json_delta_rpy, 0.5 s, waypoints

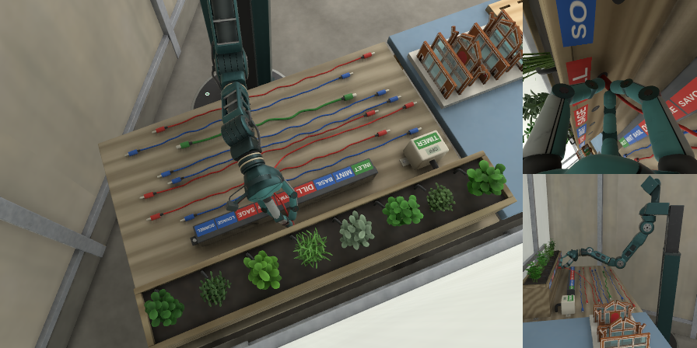R 690 206 130, 54 54 -65, -76 -3 -65, 8, tips 0 -17 153, 9 5 152, -9 5 152. Base. Camera 938 197 1057, -36 -6 -93, -6 100 -4

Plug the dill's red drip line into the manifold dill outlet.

{"arm": {"position": {"x": -15.1, "y": -0.8, "z": 27.2}, "rotation": {"roll": 4.2, "pitch": -0.9, "yaw": 0.5}, "grip": 0.13, "index": {"index_x": 6.6, "index_y": 4.0, "index_z": 1.0}, "middle": {"middle_x": -6.5, "middle_y": 3.9, "middle_z": 0.9}}, "base": {"forward": -0.1, "left": 0.0, "turn_left": 0.0}}
